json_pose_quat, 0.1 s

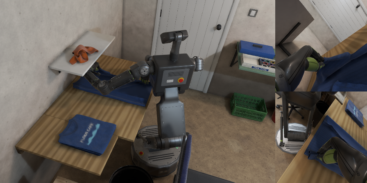R 258 99 53, 19 -14 -97, -83 50 -24, 0, tips 15 40 125, 22 51 126, 5 50 126, -13 47 121, -28 49 109. L 459 520 102, 54 -30 -79, -68 40 -62, 0, tips 14 -42 124, 22 -52 126, 4 -49 126, -13 -47 122, -28 -49 109. Base. Camera -1285 633 1327, 73 -21 -65, -22 -97 7
{"right": {"position": [0.258, 0.099, 0.053], "rotation": [0.051, -0.488, 0.865, -0.108], "gripper": 0.000, "thumb": [0.015, 0.040, 0.125], "index": [0.022, 0.051, 0.126], "middle": [0.005, 0.050, 0.126], "ring": [-0.013, 0.047, 0.121], "little": [-0.028, 0.049, 0.109]}, "left": {"position": [0.459, 0.520, 0.102], "rotation": [0.168, -0.472, 0.818, -0.281], "gripper": 0.000, "thumb": [0.014, -0.042, 0.124], "index": [0.022, -0.052, 0.126], "middle": [0.004, -0.049, 0.126], "ring": [-0.013, -0.047, 0.122], "little": [-0.028, -0.049, 0.109]}, "base": [0.000, 0.000, 0.000]}

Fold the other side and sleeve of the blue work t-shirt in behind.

{"right": {"position": [0.254, 0.102, 0.050], "rotation": [0.057, -0.487, 0.863, -0.117], "thumb": [0.022, 0.084, 0.097], "index": [0.017, 0.024, 0.111], "middle": [0.005, 0.036, 0.118], "little": [-0.028, 0.050, 0.109]}, "left": {"position": [0.439, 0.531, 0.094], "rotation": [0.162, -0.474, 0.819, -0.281], "thumb": [0.022, -0.086, 0.097], "index": [0.019, -0.025, 0.112], "middle": [0.006, -0.033, 0.118], "ring": [-0.013, -0.048, 0.122], "little": [-0.028, -0.050, 0.109]}}
